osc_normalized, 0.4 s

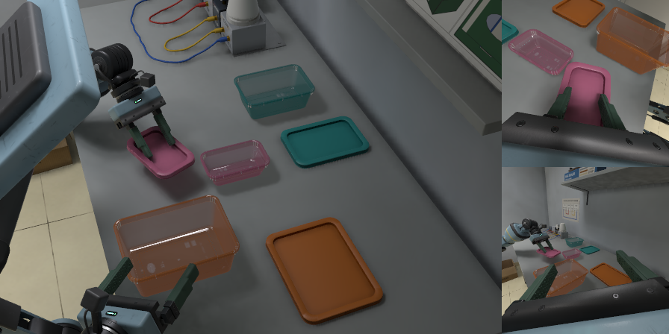R 425 -138 1065, 40 91 -7, 87 -36 32, 110. L 369 333 881, 47 -54 -70, -76 -65 -1, 50. Camera 558 -712 1842, 1 71 -70, 100 -1 0

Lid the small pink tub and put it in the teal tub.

[-0.001, 0.000, 0.000, 0.000, 0.000, 0.000, -1.00, 0.326, 0.030, 0.206, -0.014, -0.005, 0.464, -0.01]
